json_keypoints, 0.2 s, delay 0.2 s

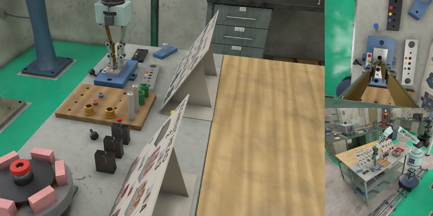R 795 -394 926, 0 0 -100, 1 -100 0, 17. Base. Camera -358 -855 1515, 81 18 -56, 23 -97 2
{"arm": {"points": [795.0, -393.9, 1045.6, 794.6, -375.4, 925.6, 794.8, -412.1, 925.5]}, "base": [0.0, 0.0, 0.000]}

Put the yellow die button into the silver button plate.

{"arm": {"points": [795.0, -393.9, 1041.6, 794.5, -370.0, 921.6, 794.9, -417.5, 921.5]}}
